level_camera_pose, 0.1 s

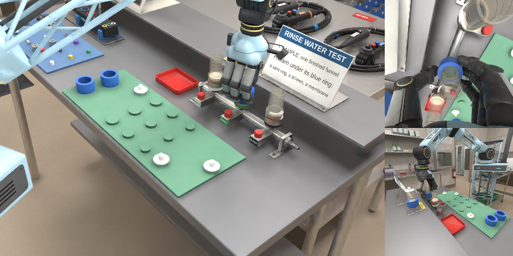R 170 665 1061, 0 100 0, -54 1 -84, 51, tips 0 -35 175, 30 26 177, 0 39 178, -30 25 177. Camera 1626, 2 60 80, 100 -4 0
R542666515500600500446501416051t500500500i500500500m500500500r500500500

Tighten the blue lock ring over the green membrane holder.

R542666515500600500424501435036t500515496i500497499m500489498r500497499
